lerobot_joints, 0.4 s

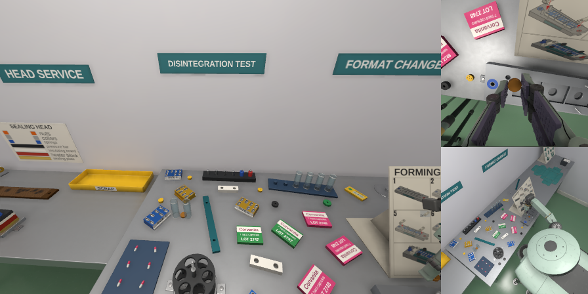R joints 105 104 -78 97 -74 101 -21, 513 -410 125, 0 1 -100, 26 -97 -1, 22. Torso joints 605. Base. Camera 245 15 541, 86 14 -49, 16 -99 0
{"j1.pos": 105.4, "j2.pos": 103.9, "j3.pos": -77.6, "j4.pos": 96.8, "j5.pos": -74.0, "j6.pos": 100.5, "j7.pos": -20.7, "grip.pos": 19, "t1.pos": 605.2, "forward.pos": 0.0, "left.pos": 0.0, "turn_left.pos": 0.0}

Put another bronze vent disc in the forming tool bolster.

{"j1.pos": 104.7, "j2.pos": 103.1, "j3.pos": -81.4, "j4.pos": 79.4, "j5.pos": -78.6, "j6.pos": 100.9, "j7.pos": -30.2, "grip.pos": 17, "t1.pos": 605.3, "forward.pos": 0.1, "left.pos": -0.2, "turn_left.pos": 0.0}
